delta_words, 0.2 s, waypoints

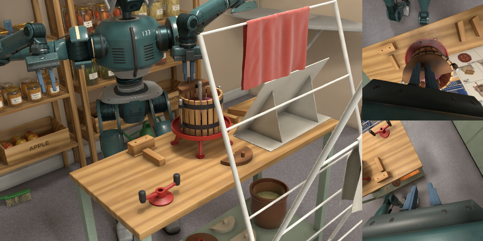R -498 487 1368, 18 91 -37, -90 0 -44, 26. L 5 503 1472, -1 100 0, 99 1 16, 13. Base. Camera 768, -2 42 91, 100 5 0

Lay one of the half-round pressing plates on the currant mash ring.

R right 0 L right 5 down 2 near 3 tipnear 1 close 13 B500500500
